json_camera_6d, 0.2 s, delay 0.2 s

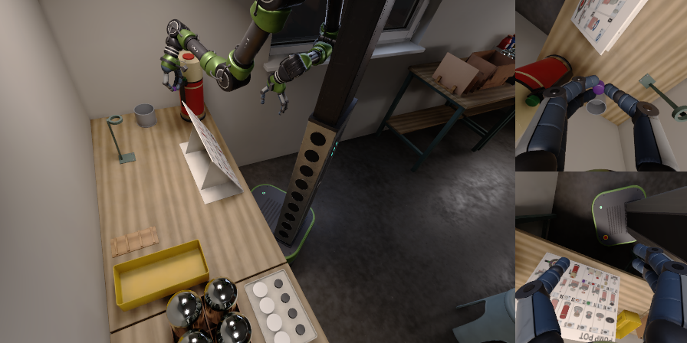R 69 -306 1286, -11 66 74, 81 50 -32, 92, tips 0 -55 146, 12 54 147, -12 54 147. L -383 -385 1255, -10 66 74, -51 60 -61, 8, tips 0 12 145, 12 -12 146, -12 -14 147. Base. Camera 1041, 11 -66 -74
{"right": {"position": [0.069, -0.306, 1.286], "rotation": [0.582, -0.564, 0.586, 0.806, 0.496, -0.322], "gripper": 0.092, "thumb": [0.000, -0.055, 0.146], "index": [0.012, 0.054, 0.147], "middle": [-0.012, 0.054, 0.147]}, "left": {"position": [-0.383, -0.385, 1.255], "rotation": [0.851, 0.444, -0.280, -0.515, 0.603, -0.610], "gripper": 0.008, "thumb": [0.000, 0.012, 0.145], "index": [0.012, -0.012, 0.146], "middle": [-0.012, -0.014, 0.147]}, "base": [0.000, 0.000, 0.000]}

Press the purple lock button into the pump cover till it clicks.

{"right": {"position": [0.069, -0.306, 1.286], "rotation": [0.581, -0.564, 0.587, 0.806, 0.496, -0.322], "gripper": 0.092, "thumb": [0.000, -0.055, 0.146], "index": [0.012, 0.054, 0.146], "middle": [-0.012, 0.054, 0.147]}, "left": {"position": [-0.368, -0.501, 1.280], "rotation": [0.564, 0.654, -0.505, -0.820, 0.367, -0.440], "gripper": 0.000, "thumb": [0.000, 0.005, 0.142], "index": [0.012, -0.006, 0.145], "middle": [-0.012, -0.007, 0.144]}, "base": [0.000, 0.000, 0.000]}
